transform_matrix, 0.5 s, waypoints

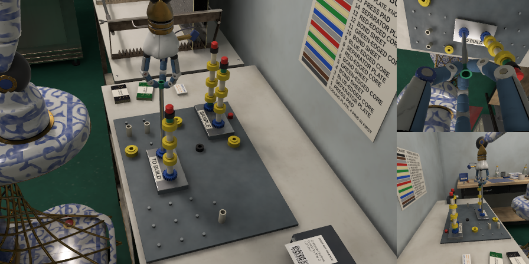R 436 -35 305, 0 0 -100, -28 -96 0, 11, tips 0 -8 146, 13 8 146, -15 9 146. Base. Camera 313 -898 913, 19 72 -67, 97 -22 4
matrix: 0.961 -0.278 -0.001 0.436 -0.278 -0.961 -0.003 -0.035 0.000 0.003 -1.000 0.305; gripper: 0.011; thumb: 0.000 -0.008 0.146; index: 0.013 0.008 0.146; middle: -0.015 0.009 0.146
base: 0.000 0.000 0.000

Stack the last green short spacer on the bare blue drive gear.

matrix: 0.961 -0.278 -0.001 0.435 -0.278 -0.961 -0.003 -0.036 0.000 0.003 -1.000 0.292; gripper: 0.000; thumb: 0.000 0.001 0.141; index: -0.001 0.002 0.138; middle: 0.000 0.001 0.139
